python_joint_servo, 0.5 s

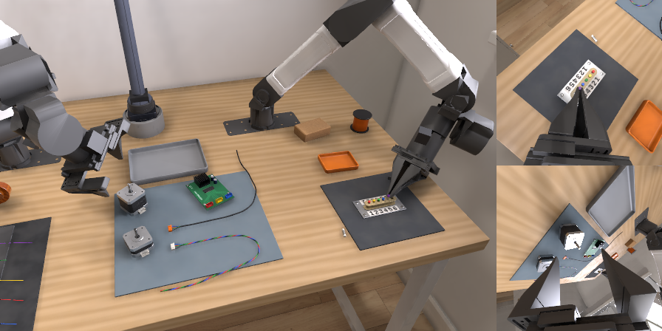R joints 31 8 105 54 56 -22, 293 -68 898, -12 58 -81, -81 41 42, 75. L joints -46 40 87 66 51 70, 415 464 833, 33 -57 -76, -87 -50 0, 3. Camera 878 38 1362, -74 20 -64, 26 96 0
right.servo_j([0.534, 0.145, 1.828, 0.937, 0.977, -0.386])
right.gripper.move(0.075)
left.servo_j([-0.796, 0.705, 1.520, 1.148, 0.890, 1.216])
left.gripper.move(0.003)

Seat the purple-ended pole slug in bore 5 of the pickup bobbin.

left.servo_j([-0.806, 0.723, 1.514, 1.160, 0.856, 1.193])
left.gripper.move(0.018)
